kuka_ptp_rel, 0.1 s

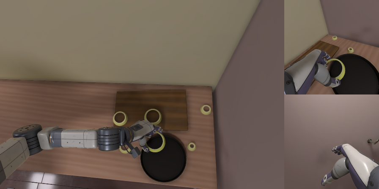R joints 33 11 -14 142 20 -79 97, 500 -62 483, 45 89 -8, 89 -44 8, 96, tips 15 -12 123, 21 106 124, 4 106 125, -13 107 122, -28 104 102. L joints -21 32 28 112 18 -64 67, 420 541 56, 38 -16 -91, -40 -92 -1, 51, tips 15 -2 125, 15 -92 125, 6 -44 66, -10 -41 59, -21 -41 54. Torso joints 762. Camera 499 398 858, -20 37 -91, 96 26 -11

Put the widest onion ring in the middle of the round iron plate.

R: PTP_REL {A1 0.01, A2 -0.01, A3 -0.02, A4 0.07, A5 -0.03, A6 -0.06, A7 0.02}
L: PTP_REL {A1 2.03, A2 -0.54, A3 -2.46, A4 -0.37, A5 -1.62, A6 -0.42, A7 0.39}
L: GRIP(36.8)
